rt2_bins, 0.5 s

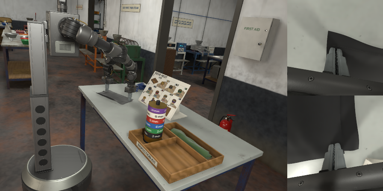R 578 -72 15, 0 0 -100, 87 50 0, 2. L 455 193 15, 0 0 -100, 50 -87 0, 3. Base. Camera -119 -1567 654, 46 82 -34, 89 -45 12

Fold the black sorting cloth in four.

0 120 124 139 128 127 129 237 126 127 130 128 128 128 240 128 128 128
